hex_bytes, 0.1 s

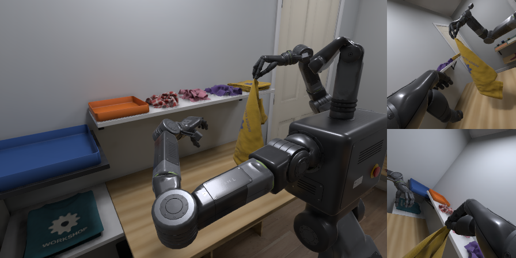R 289 137 1022, -61 79 2, -79 -61 2, 0, tips 14 46 124, 22 49 125, 5 52 128, -12 47 122, -28 49 110. L 17 339 822, 33 78 53, -38 63 -68, 70, tips 15 -5 124, 21 -89 126, 4 -90 125, -12 -90 122, -27 -90 109. Base. Camera 1493, -2 35 94, 100 5 0

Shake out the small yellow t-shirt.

8358BC7827927E882AFFF8008008008008008008008008008008008008008008008188018A086285287F44C800800800800800800800800800800800800800800800800800800
